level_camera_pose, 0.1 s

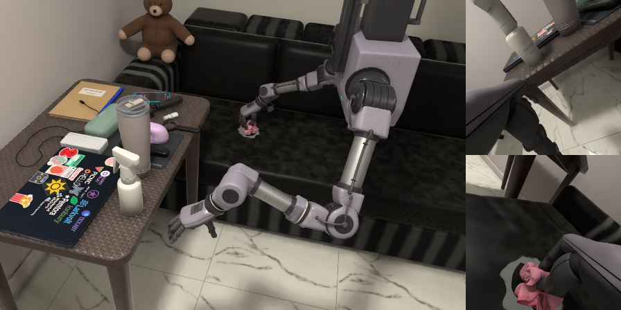R 141 1241 1862, -1 100 1, -99 -1 -12, 5, tips 10 32 125, 21 50 125, 5 53 127, -11 48 122, -28 48 109. L -59 971 888, 0 100 0, 100 0 -5, 96, tips 15 12 123, 26 -105 124, 5 -106 125, -16 -106 122, -40 -102 103. Base. Camera 1665, 3 61 79, 100 -6 0
R535810716499600501401499488005t500500500i500500500m500500500r500500500l500500500 L485743472500600500600500495096t500500500i500500500m500500500r500500500l500500500 B500500500

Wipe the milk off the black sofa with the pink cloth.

R535812715499600500401499488000t510542481i498478489m500485492r501494497
